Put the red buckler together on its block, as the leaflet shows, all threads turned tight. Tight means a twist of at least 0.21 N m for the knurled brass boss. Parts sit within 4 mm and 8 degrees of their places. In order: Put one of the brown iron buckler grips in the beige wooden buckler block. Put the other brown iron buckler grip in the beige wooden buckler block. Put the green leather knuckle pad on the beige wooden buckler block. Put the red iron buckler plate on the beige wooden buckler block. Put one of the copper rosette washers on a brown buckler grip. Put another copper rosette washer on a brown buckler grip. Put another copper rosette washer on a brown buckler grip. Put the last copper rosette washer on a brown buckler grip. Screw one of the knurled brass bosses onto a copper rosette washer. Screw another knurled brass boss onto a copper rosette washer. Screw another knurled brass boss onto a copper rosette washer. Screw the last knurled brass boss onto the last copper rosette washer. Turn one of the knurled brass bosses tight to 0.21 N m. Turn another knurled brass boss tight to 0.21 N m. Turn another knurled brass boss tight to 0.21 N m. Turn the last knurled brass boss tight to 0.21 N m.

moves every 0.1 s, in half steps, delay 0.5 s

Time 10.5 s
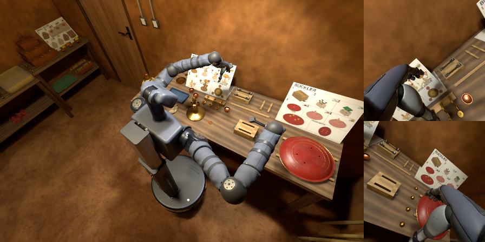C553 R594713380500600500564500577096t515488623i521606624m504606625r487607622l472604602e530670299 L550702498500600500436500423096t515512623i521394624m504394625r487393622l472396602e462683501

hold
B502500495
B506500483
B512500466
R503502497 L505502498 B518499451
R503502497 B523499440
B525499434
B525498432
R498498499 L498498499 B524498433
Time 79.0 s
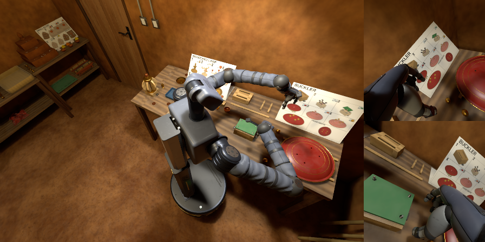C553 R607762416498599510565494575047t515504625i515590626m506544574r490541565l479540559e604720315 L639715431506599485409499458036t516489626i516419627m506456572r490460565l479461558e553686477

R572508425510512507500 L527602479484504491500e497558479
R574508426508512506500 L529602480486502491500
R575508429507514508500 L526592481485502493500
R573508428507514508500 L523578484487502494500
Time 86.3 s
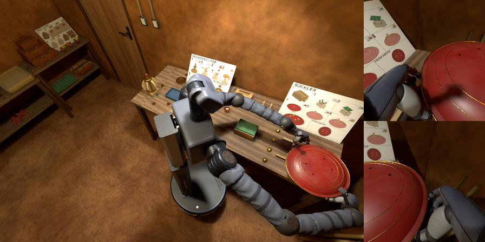C553 R676769311491589545598500520051t510502624i513592625m506544572r491540564l479539558e580710276 L662769386509588454402500479052t508499624i513407625m506456572r491459564l478461558e567715449

R499490511 B500500418
B500500417
B500500417
B500500417
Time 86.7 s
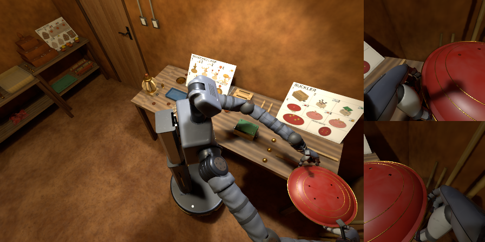C553 R658769275500589546600500499051t510502624i513593625m506544572r491540564l479539558e557710260 L659769351500588453400500499052t508499624i513408625m506456572r491459564l478461558e579715432

B500500418
B500500420
R506492511 B500500424
B500500428
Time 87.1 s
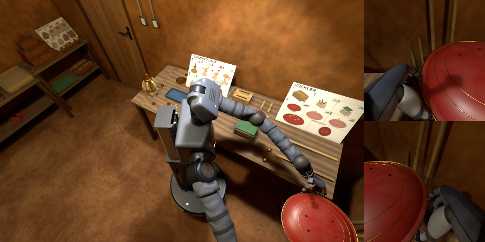C553 R627769237511589545597500475051t510502624i513593625m506544572r491540564l479539558e525710247 L647769311489588455403500524052t508499624i513408625m506456572r491459564l478461558e589715408

B500500432
L491490496 B500500437
B500500443
R511492509 B500500449
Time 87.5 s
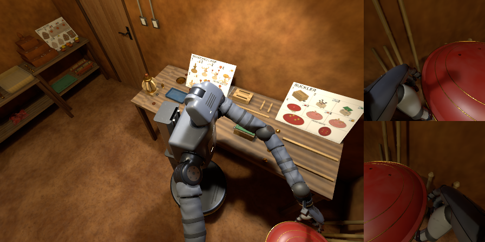C553 R588769207522589541588500452051t510502624i513593625m506544572r491540564l479539558e491710243 L625769274478588459412500547052t508499624i513408625m506456572r491459564l478461558e592715383

L492490498 B500500456
B500500464
B500500472
R514490509 B500500480
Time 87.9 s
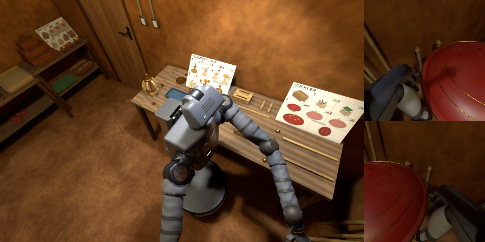C553 R550769191530589535576500435051t510502624i513593625m506544572r491540564l479539558e463710245 L600769249470589464423500564052t508499624i513408625m506456572r491459564l478461558e591715362

L492492498 B500500488
R516492509 L494492499 B498500497
R514492509 B492500510
B481499526
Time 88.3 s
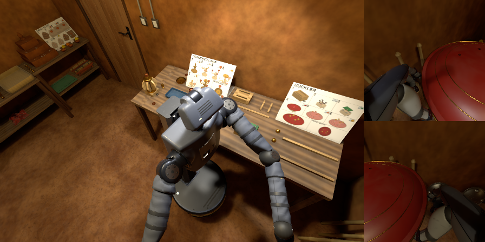C553 R524769185535589531567500425051t510502624i513592625m506544572r491540564l479539558e445710250 L581769235466589469433500574052t509499624i513408625m506456572r491459564l478461558e588715349

R512488512 L490488502 B469499541
R513484515 L491484505497500501500 B459498552
L488484503 B451497562
R510488511 B446496569
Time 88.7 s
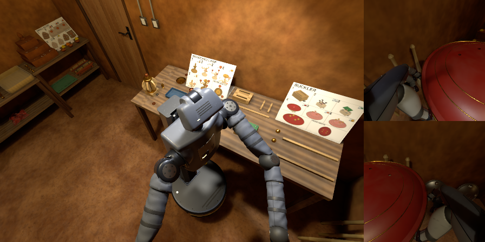C553 R516769183536589530563500423051t510502624i513592625m506544572r491540564l479539558e440710252 L575769232464589470436500576052t509499624i513408625m506456572r491459564l478461558e586715345

L490492498 B444496571
B445496569
B449497564
R507494508501498498500 B455497556
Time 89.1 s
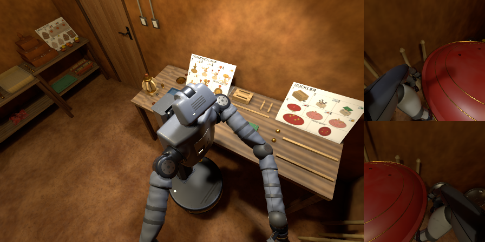C553 R529770195532589533571500430051t510502624i513593625m506544572r491540564l479539558e445711255 L583770250467588467428499569052t509499624i513407625m506456572r491459564l478461558e580715364

B463498546
R507496508 L493494490 B474499532
L492494488 B486499516
R504496502 L491494485
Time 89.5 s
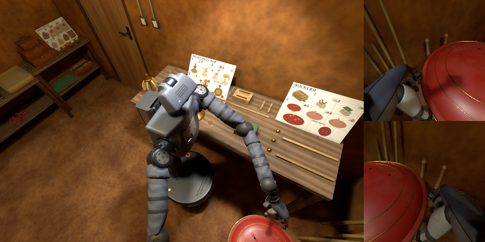C553 R547769220525589539583500445051t510502624i513593625m506544572r491540564l479539558e455711264 L590769284474588461416500554052t509499624i513407625m506456572r491459564l478461558e564715399

hold
R507494508
hold
hold
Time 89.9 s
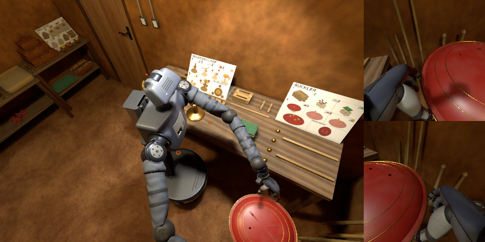C553 R558769244518589542592500460051t510502624i513592625m506544572r491540564l479539558e459711270 L589769314482588457408500539052t508499624i513408625m506456572r491459564l478461558e548715420

hold
hold
hold
hold
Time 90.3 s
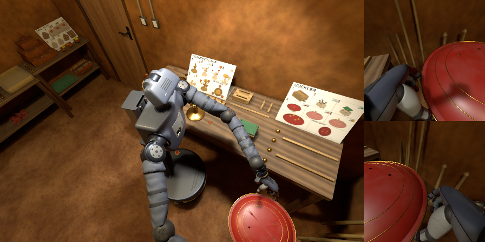C553 R558770244518589543592500461051t510502624i513593625m506544572r491540564l479539558e459711271 L589770314482588457408500538052t508499624i513408625m506456572r491459564l478461558e546715420

hold
R506484536501500498500 L495484515498502499500 B500500500
R507478561 L499476541
R509472581501500498500 L503470561497504501500
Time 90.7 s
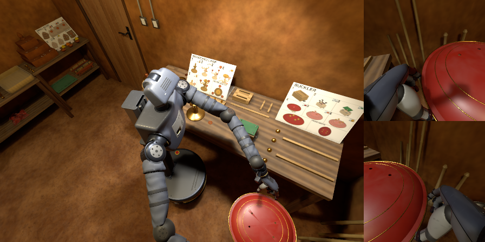C553 R558769245518589543592500461051t510502624i513593625m506544572r491540564l479539558e459711271 L589769315482588457408500538052t508499624i513408625m506456572r491459564l478461558e546715420

R510468593501502498500 L503468570
R510466597501502498500 L503468574499504502500e526488582
R509468595501502498500 L503466574500506500500e523484579
R509470595 L504466572e517484578
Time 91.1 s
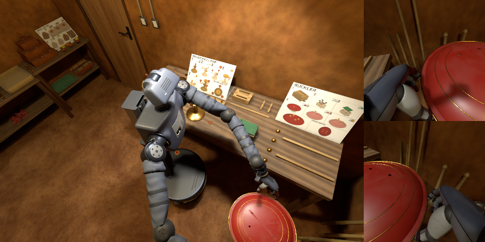C553 R559769246518589543592500460051t510502624i513593625m506544572r491540564l479539558e458710270 L589769316482589457408500538052t509499624i513407625m506456572r491459564l478461558e547715423

R509470595503502499500 L504470572497504501500e512484578
R508470596 L505472575497504501500
R508474598501502498500 L504476577497506501500
R509482599 L504482577
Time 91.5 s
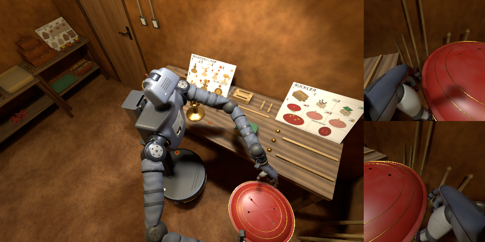C553 R560764263519589542591500458051t510502624i513593625m506544572r491540564l479539558e451706268 L591764332481588457408500540052t508499624i513407625m506456572r491459564l478461558e554715440

R509488599 L504488577499504502500
R509490599503502499500e524510505 L505490575500506500500
R509492599e531510505 L505492575
R509492599502502496500 L504492577497504501500
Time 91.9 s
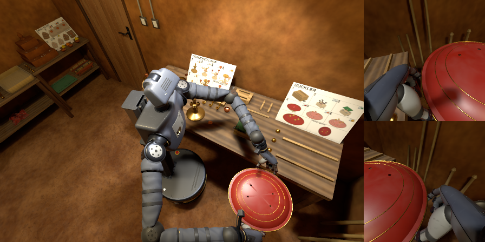C553 R561759280520589542590500456051t510502624i513593625m506544572r491540564l479539558e449703268 L594759349481588458409500542052t508499624i513407625m506456572r491459564l478461558e556712457

R508492598 L504494577499504502500
R508490598501502498500 L505492575500506500500e481482560
R508492598 L505492575e480482559
R509492599501500498500 L504492577497504501500e476486557
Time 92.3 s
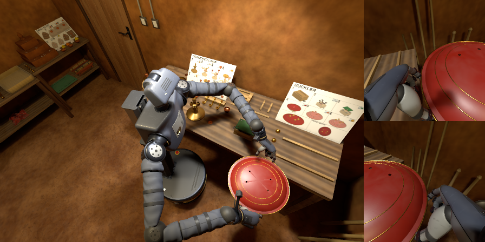C553 R562758299521589541589501454051t509501624i513593625m506544572r491540564l479539558e452705268 L597758367479588458410500544052t508499624i513407625m506456572r491459564l478461558e555710474

R508492598501502498500 L504494577497504501500
R507492600 L505492575498504499500
R507494600501502498500 L505494575500506500500
R508492598 L505494575
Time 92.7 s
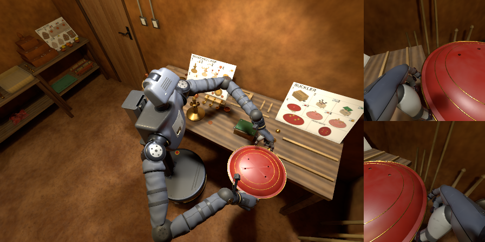C553 R563758318522589541588500452052t509501624i513593625m506544572r491540564l479539558e459709270 L599758385478589459411500546052t508499624i513407625m506456572r491459564l478461558e551708488

R508492598503500499500e568528544 L505494575497504501500
R508494598503502499500e568526549 L505496575497504501500
R508496598e566528557 L505500575500506500500
R506502597501502498500e562530562 L506506573
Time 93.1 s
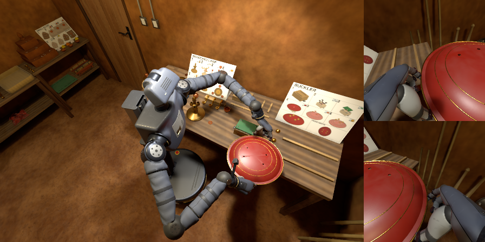C553 R564758336523589540587500451052t509501624i513593625m506544572r491540564l479539558e470716275 L602758403478588459412500548052t508499624i513407625m506456572r491459564l478461558e545706500

R505510595e558532566 L504512572499504502500
R508514594501502498500e553532571 L505516571499504502500
R508518594e550530574 L505520571500504500500
R506518593501502498500e545528576 L505522571498506499500
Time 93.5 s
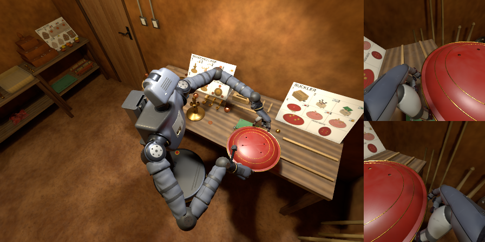C553 R565758355523589540586500449052t509501624i513593625m506544572r491540564l479539558e483722284 L604758421477588459413500550052t508499624i513407625m506456572r491459564l478461558e538705509

R506520593e539526577 L504524568
R507518591502502496500e535522578 L505522566499504502500
R505516586e531520576 L504520563499504502500
R504512572501500498500e525514566 L501516551500504500500
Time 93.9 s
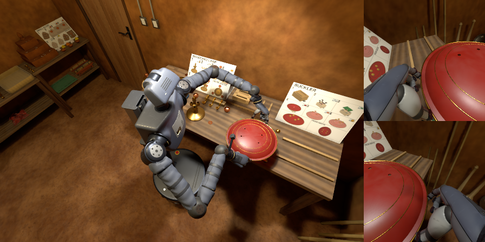C553 R566762373524589539585500447052t509501624i513593625m506544572r491540564l479539558e494729297 L607761438475588460414500552052t508499624i513407625m506456572r491459564l478461558e533705515

R505508557501500498500e518508552 L501510536500504500500
R504500535 L498504514
hold
hold
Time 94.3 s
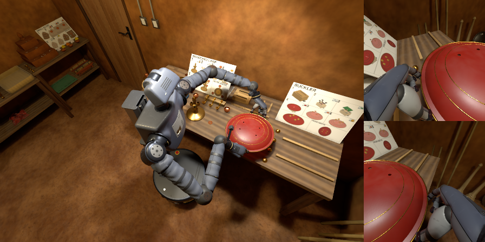C553 R567767391525589538583500445052t509501624i513593625m506544572r491540564l479539558e502735312 L609767455475588460416500554052t508499624i513407625m506456572r491459564l478461558e530707517

hold
R499494511502498501500 L493502492500502504500
R499498513503498503500 L489510495499500506500
R501502512502498505500 L489512495499500506500
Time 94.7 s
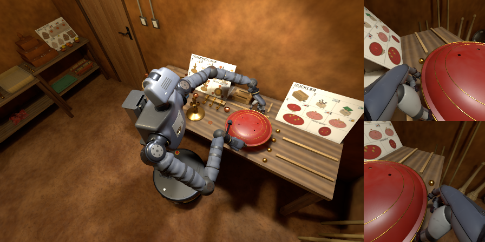C553 R568771402526589538583500444052t509501624i513593625m506544572r491540564l479539558e505737322 L611770465474588461416500555052t508499624i513407625m506456572r491459564l478461558e530708517

R499504511503498503500 L491512491
R500506509 L492512490501502503500
R501508507 L492512490
R503506508 L493512490
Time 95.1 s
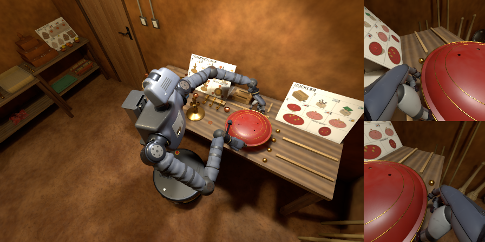C553 R568771402526589538583500444052t509501624i513593625m506544572r491540564l479539558e505737322 L610771465473588461417499555052t508499624i513407625m506456572r491459564l478461558e530709517

R503506508 L494510489
R503506508 L494510489
R501508507 L494510489
R501508507 L494510489
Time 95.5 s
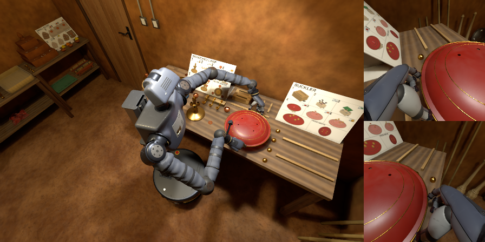C553 R567773403522589539583504444052t509501624i513593625m506544572r491540564l479539558e505738323 L609774466471588461416496554053t508499624i513407625m506456572r491459564l478461558e530710516

R501508507 L494510489
R503506508 L494510489
R503504508 L494510489
R503500508
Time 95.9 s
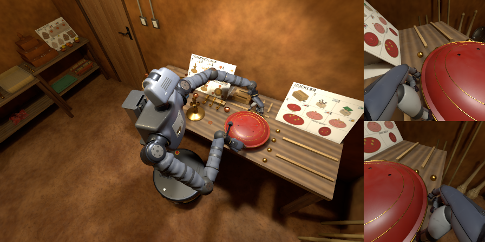C553 R567777403522589539583504444052t509501624i513593625m506544572r491540564l479539558e504739323 L609777466471588462416496554053t508499624i513407625m506456572r491459564l478461558e530711515

hold
R503498508 L495502491
hold
R502496505
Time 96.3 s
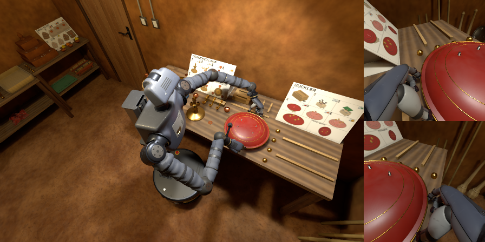C553 R567780403522589539583504444052t509501623i513593625m506544572r491540564l479539558e503741324 L609780466471588462416496554053t508499624i513407625m506456572r491459564l478461558e531713514

R497496501t506499501i502501501m500500501r499500501 L499500497t506501500i502499501m500500501r500500501l501500501
R494496495t506497501i502503501l500500501e502494490 L503500503t506503500i502497501
R489496486t504495501i501504501m500500502r500500502 L508498510t505505500i501496500m500500502r500501502
R488494479r500500501 L514496517l500500501
R487492476t501498500i500501500 L515492520
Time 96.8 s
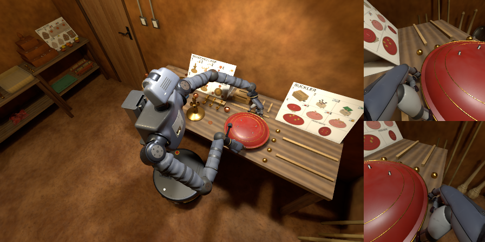C553 R567780403523589539583504444053t510500623i513594625m506544572r491540564l479539558e503741324 L609781466471588461416496555054t509500624i513406625m506456572r491459564l478461558e531713514

R486490478 L515488520
R489482482499500502500 L512480517
R492470490 L508470512
R498456495 L502456505e500474513
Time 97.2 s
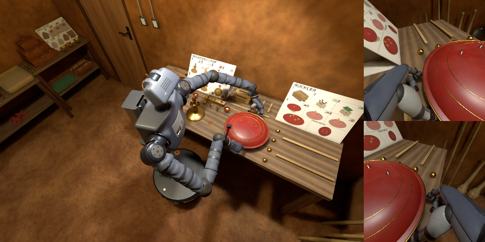C553 R565780401523589540583503445059t514496625i515598626m506544574r490540566l479539559e502740321 L611781468470587461417496555059t515503624i515403625m506456574r491460566l479461559e532714513

R499444497 L498446495
R500426500e525470498 L489438475506500496500
R500414500e530462501 L481438451510500492500
R500412500e529464504 L469448429517500488500
